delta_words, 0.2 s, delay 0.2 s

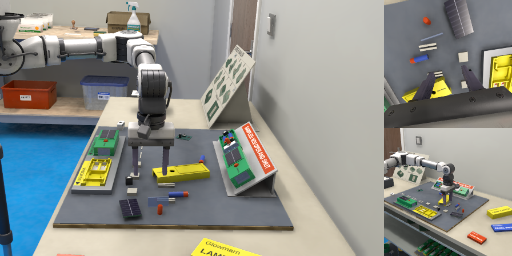R -83 455 951, 0 100 0, -99 0 -13, 61. Base. Camera 1346, 2 33 94, 100 -5 0

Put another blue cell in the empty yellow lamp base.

R right 70 down 16 near 23 ccw 2 B500500500
